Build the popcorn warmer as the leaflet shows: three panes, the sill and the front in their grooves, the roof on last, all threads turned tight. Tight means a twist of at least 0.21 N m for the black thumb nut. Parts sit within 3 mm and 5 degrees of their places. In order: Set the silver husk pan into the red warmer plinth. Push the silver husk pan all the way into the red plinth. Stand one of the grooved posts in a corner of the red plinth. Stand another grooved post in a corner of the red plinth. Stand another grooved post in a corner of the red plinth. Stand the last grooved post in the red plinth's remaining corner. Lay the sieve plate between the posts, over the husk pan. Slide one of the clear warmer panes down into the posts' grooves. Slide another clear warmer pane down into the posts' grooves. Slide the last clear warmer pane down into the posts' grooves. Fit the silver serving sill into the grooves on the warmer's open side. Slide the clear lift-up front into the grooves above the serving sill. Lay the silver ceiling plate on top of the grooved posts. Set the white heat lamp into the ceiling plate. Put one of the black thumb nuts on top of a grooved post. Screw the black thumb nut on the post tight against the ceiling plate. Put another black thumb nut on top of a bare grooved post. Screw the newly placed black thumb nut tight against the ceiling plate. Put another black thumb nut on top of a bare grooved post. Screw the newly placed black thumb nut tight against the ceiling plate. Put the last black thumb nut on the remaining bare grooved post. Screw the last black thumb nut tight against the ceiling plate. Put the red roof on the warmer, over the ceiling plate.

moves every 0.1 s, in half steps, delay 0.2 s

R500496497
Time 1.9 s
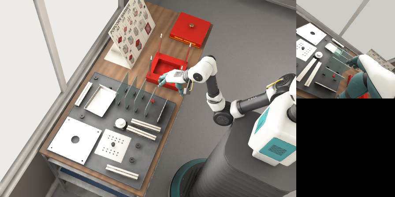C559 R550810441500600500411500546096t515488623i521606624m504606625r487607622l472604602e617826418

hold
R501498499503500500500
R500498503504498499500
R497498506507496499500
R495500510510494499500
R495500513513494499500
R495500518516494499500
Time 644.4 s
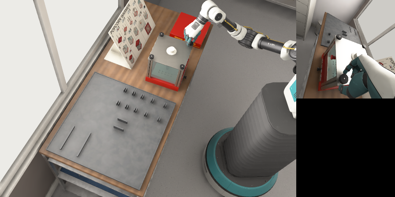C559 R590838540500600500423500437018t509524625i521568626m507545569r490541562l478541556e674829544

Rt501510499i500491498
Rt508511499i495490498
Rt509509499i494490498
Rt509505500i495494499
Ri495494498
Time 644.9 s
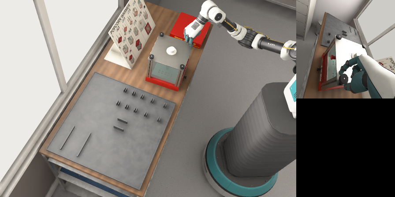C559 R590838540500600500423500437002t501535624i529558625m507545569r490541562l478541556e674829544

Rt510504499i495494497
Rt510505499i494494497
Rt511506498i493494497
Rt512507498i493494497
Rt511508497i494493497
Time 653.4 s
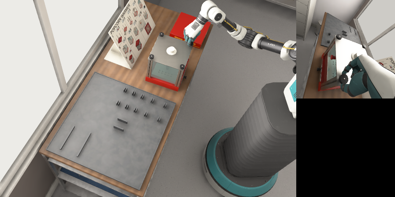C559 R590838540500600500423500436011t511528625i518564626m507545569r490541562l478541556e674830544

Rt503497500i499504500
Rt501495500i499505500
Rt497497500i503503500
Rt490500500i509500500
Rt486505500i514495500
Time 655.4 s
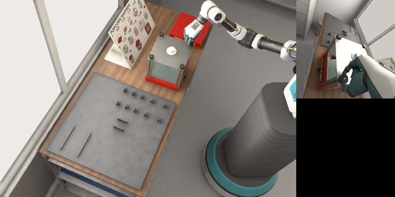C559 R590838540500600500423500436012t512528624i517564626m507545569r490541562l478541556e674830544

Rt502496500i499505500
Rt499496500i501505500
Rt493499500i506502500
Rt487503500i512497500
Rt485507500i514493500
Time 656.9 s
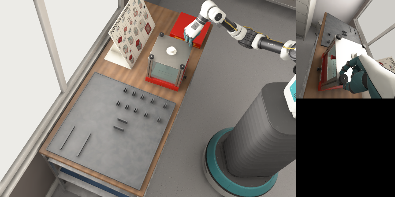C559 R590838540500600500423500436006t503532625i526560626m507545569r490541562l478541556e674830544

Rt512508498i494492497
Rt511509497i495491497
hold
Rt504500500i497501500
Rt502497500i499504500
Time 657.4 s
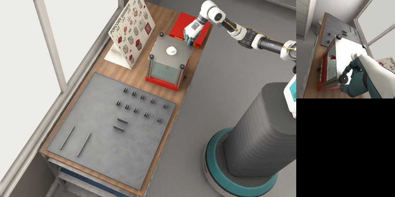C559 R589839540500600500423500436013t513527625i516564626m507545569r490541562l478541556e674830544

Rt501497500i500505500
Rt496498500i504503500
Rt489501500i510499500
Rt485505500i514494500
Rt487508500i513492500
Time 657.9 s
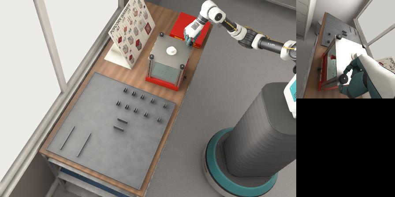C559 R590838540500600500423500437018t510524625i519568626m507545569r490541562l478541556e674830544

Rt495509499i506492499
Rt503510499i499491498
Rt508511499i494490498
Rt509507500i494492498
Rt509506500
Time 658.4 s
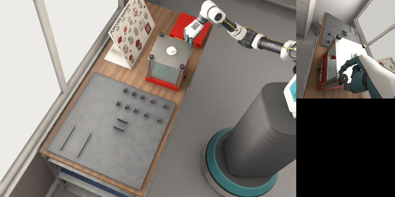C559 R590838540500600500423500437003t500534624i530559625m507545569r490541562l478541556e674830544

Rt509506499i495493497
Rt510506498i494493497
Rt511506498i493494497
Rt512507498i493493497
Rt512508498i494492497
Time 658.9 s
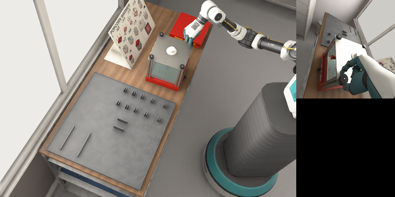C559 R590838540500600500423500436008t504530624i525561626m507545569r490541562l478541556e674830544

Rt512509498i495491497
Ri496490497
Rt505500500i497500500
Rt502498500i498503500
Rt501496500i500504500
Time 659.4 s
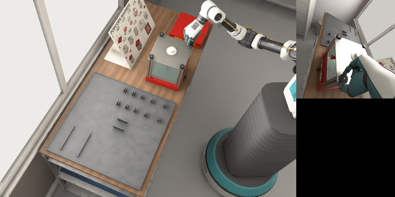C559 R589838540500600500423500436013t514527625i515565626m507545569r490541562l478541556e674830544

Rt498497499i502503499
Rt492499500i508500500
Rt486504500i513496500
Rt486507500i514493500
Rt491509500i508492500
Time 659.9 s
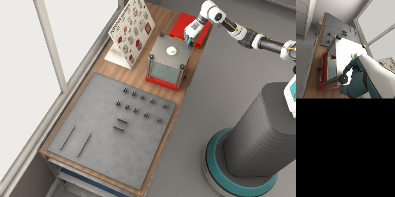C559 R590838540500600500423500437017t507524625i523567626m507545569r490541562l478541556e674830544

Rt500509499i501492499
Rt506511499i495490498
Rt509510498i494490497
Rt509506500i495493498
Rt509505500
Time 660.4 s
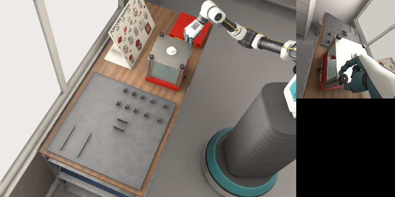C559 R590838540500600500423500436002t500535624i529558626m507545569r490541562l478541556e674830544

Rt510505500i495494498
Rt510505498i494494497
R503498497t511506498i493494497
Rt511507498i493493497
Rt511508497i494492497
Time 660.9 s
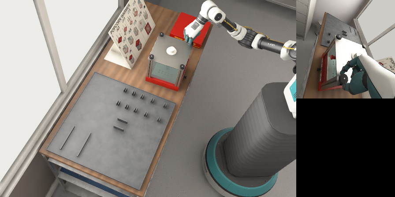C559 R589839540500600500423500436008t506530624i524561626m507545569r490541562l478541556e674830544

Rt510509497i495492497
hold
Rt503499500i498502500
Rt502496500i500505500
Rt500496500
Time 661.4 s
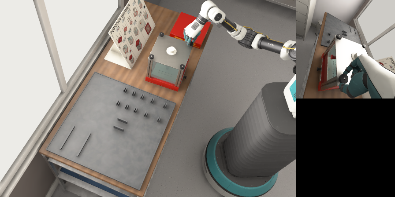C559 R590839540500600500423500436012t514527624i515564626m507545569r490541562l478541556e674830544

Rt495498500i505502500
Rt488502500i511498500
Rt485506500i514494500
Rt488508500i511492500
Rt496508500i504492500
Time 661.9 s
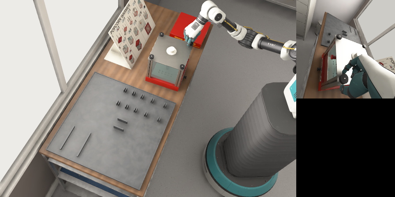C559 R590839540500600500423500437014t504526624i526566626m507545569r490541562l478541556e674830544

Rt504510500i497491499
Rt508511499i494490497
Rt509506500i495493498
hold
Rt509505499i495494498
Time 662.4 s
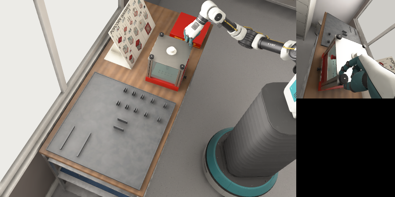C559 R590839540500600500423500437002t501534625i528558626m507545569r490541562l478541556e674830544

Rt510505498i494494497
Rt511505498i494494497
Rt512506498i494494497
Rt511508498i494493497
Rt511509497i495492497
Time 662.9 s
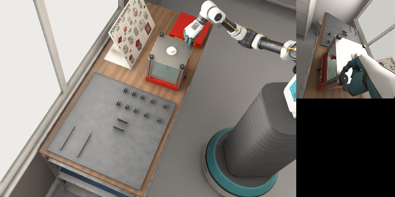C559 R589839540500600500423500436009t506529624i523562626m507545569r490541562l478541556e674830544

Ri496491497
Rt505500500i497501500
Rt503497500i498504500
Rt501496500i499505500
Rt497497500i503503500
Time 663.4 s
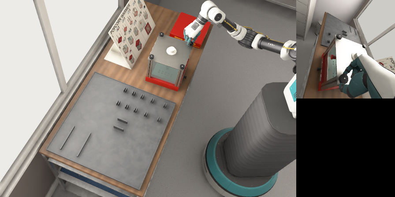C559 R590839540500600500423500436014t514526625i515566626m507545569r490541562l478541556e674830544

Rt490500500i509500500
Rt486505500i514495500
Rt486508500i514493500
Rt493508500i507492500
Rt501509500i500491499
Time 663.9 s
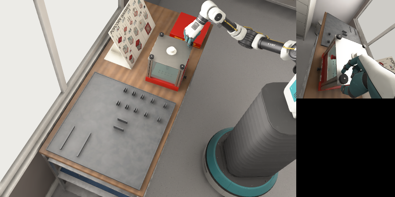C559 R590839540500600500423500437012t501527625i529564626m507545569r490541562l478541556e674830544

Rt507511499i494489498
Rt508510499i494490497
Rt509506500i495493498
Rt509505499i495494497
Rt510505499i495494497
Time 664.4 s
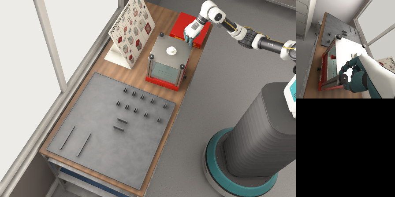C559 R590839540500600500423500437003t501534625i528558626m507545569r490541562l478541556e674830544

Rt511505498i494494497
Rt511506498i493494497
Rt512507498i493493497
Rt511509497i494492497
Rt510510497i495491497
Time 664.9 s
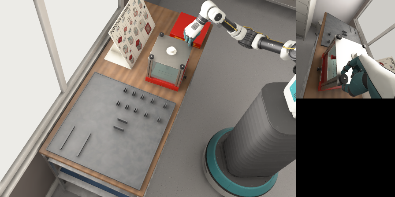C559 R590839540500600500423500436010t508528625i521563626m507545569r490541562l478541556e674830544

hold
Rt503499500i498502500
Rt502496500i500505500
Rt499496500i502504500
Rt493499500i507502500
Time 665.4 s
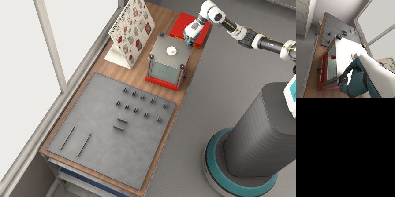C559 R590839540500600500423500436015t515525625i515566626m507545569r490541562l478541556e674830544

Rt487503500i512497500
Rt485507500i514494500
Rt490508500i510492500
Rt498509499i503492499
Rt505510499i496490498
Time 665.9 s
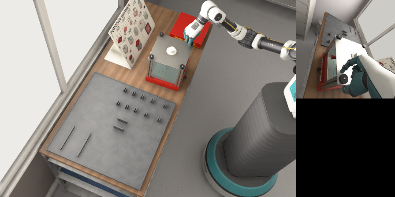C559 R590839540500600500423500437010t499529625i531563626m507545569r490541562l478541556e674830544

Rt508511499i493489497
Rt509506500i494492498
Ri495493498
Rt510506499i495494498
Rt510506498i494494497
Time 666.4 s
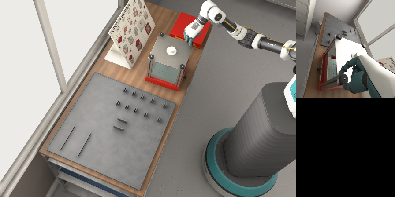C559 R590839540500600500423500437004t501533625i528559626m507545569r490541562l478541556e674830544

Rt512506498i494494497
Rt512507498i494493497
Rt512508498i494492497
Rt511510497i494491497
hold
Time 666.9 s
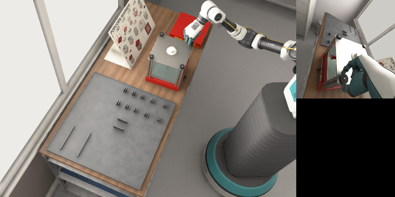C559 R590839540500600500423500436011t508528624i520563626m507545569r490541562l478541556e674830544

Rt504500500i497501500
Rt502497500i499504500
Rt500496500i500504500
Rt497498500i505502500
Rt490501500i511499500
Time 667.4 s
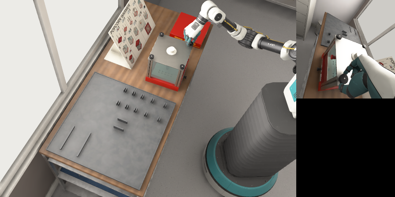C559 R590839540500600500423500436017t514525625i515568626m507545569r490541562l478541556e674830544

Rt485506500i514495500
Rt486508500i512493500
Rt494509499i505492499
Rt503510499i498491498
Rt508511499i494489498
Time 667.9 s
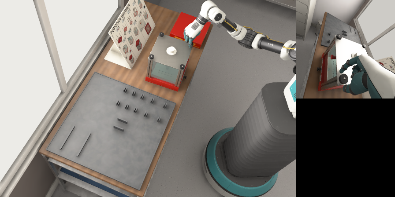C559 R590839540500600500423500437008t498530625i531562626m507545569r490541562l478541556e674830544

Rt510506500
Ri495493498
Rt510505499
Rt510506499i495494497
Rt510506498i494494497
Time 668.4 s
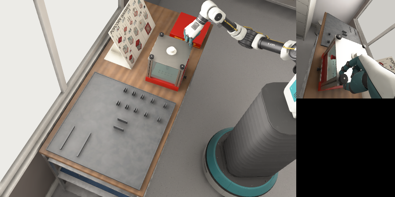C559 R590839540500600500423500436005t502532625i527559626m507545569r490541562l478541556e674830544

Rt511507498i493494497
Rt511507498i493493497
Rt511508497i494492497
Rt510509497
Rt505500500i497501500
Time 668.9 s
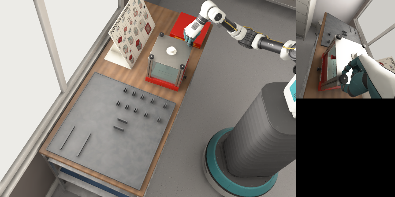C559 R590839540500600500423500436011t510528625i518564626m507545569r490541562l478541556e674830544

Rt502497500i498503500
Rt501496500i499505500
Rt498497500i502503500
Rt492499500i508501500
Rt487504500i513496500
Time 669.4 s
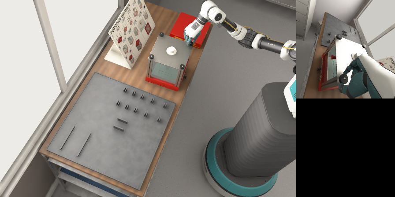C559 R590839540500600500423500436017t514524624i515568626m507545569r490541562l478541556e674830544

Rt486507500i514493500
Rt491508500i508492500
Rt499509500i501492499
Rt506511499i495490498
Rt508510499i494490497
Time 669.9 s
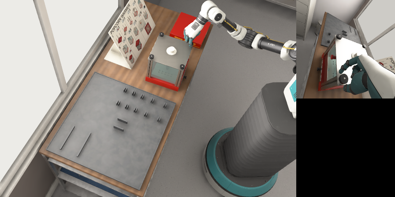C559 R590839540500600500423500437006t499532625i531560626m507545569r490541562l478541556e674830544

Rt509506499i496493498
Ri496494498
Rt510505499i495494497
Rt510505499i494494497
Rt511506498i493494497
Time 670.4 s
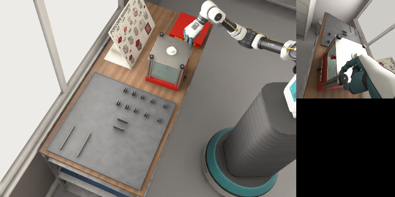C559 R590839540500600500423500436004t503533624i527559626m507545569r490541562l478541556e674830544

Rt511507498i493494497
Rt512508498i494493498
Ri495492498
Rt509510498
Rt504498500i498502500
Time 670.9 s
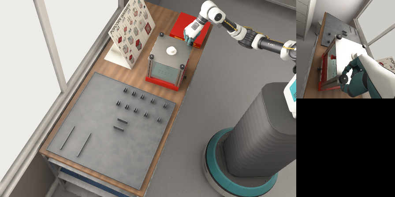C559 R590839540500600500423500436011t512528625i517564626m507545569r490541562l478541556e674830544

Rt502496499i499504499
Rt500496499i501504499
Rt494498500i505502500
Rt488501500i511499500
Rt485506500i514494500
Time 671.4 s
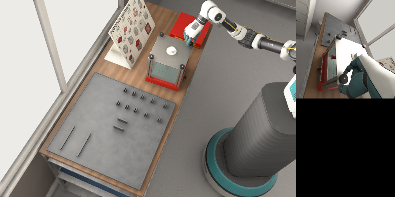C559 R590839540500600500423500436018t514524624i517568625m507545569r490541562l478541556e674830544

Rt488508500i511492500
Rt496509500i504492500
Rt504510500i497491499
Rt508511499i494489498
Rt509506500i495492498
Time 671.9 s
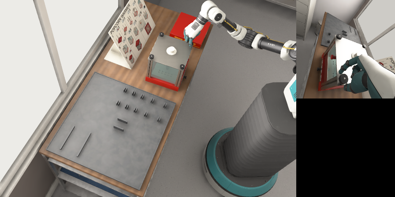C559 R590839540500600500423500437003t500533625i530559626m507545569r490541562l478541556e674830544

Ri496493498
Rt509505499i496494497
Ri495494497
Rt510506498i495494497
Ri494494497
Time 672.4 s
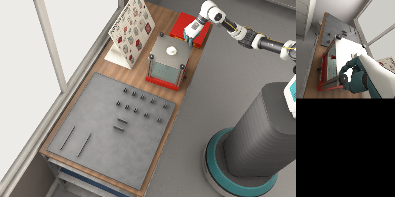C559 R590839540500600500423500436005t502532624i527559626m507545569r490541562l478541556e674830544

Rt510507498
Rt510507498i495493497
hold
Rt503499500i498501500
Rt501497500i500504500
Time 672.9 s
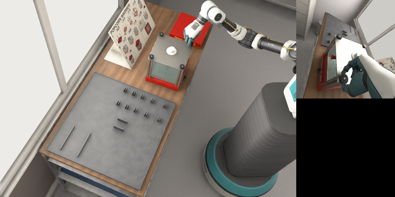C559 R590839540500600500423500436011t508528624i521563626m507545569r490541562l478541556e674830544

Rt500496500i501505500
Rt497498500i503502500
Rt493501500i506499500
R501498499t491505500i509495500
Rt491506500i508494500
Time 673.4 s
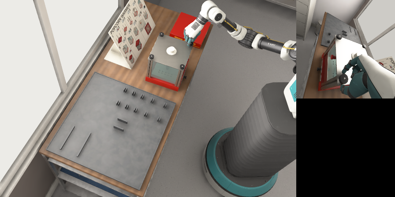C559 R590839540500600500423500437016t506525624i524567626m507545569r490541562l478541556e674830544

Rt496507500i504494500
Rt502508500i498492499
R503496497t508510500i495490498
Rt509510499i494490497
Rt509505500i496493498
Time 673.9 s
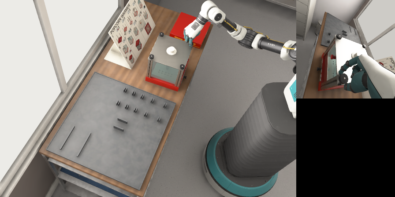C559 R590839540500600500423500437002t500534625i529558626m507545569r490541562l478541556e674830544

Ri496494498
hold
Ri496493498
Rt508506499
Ri496493497
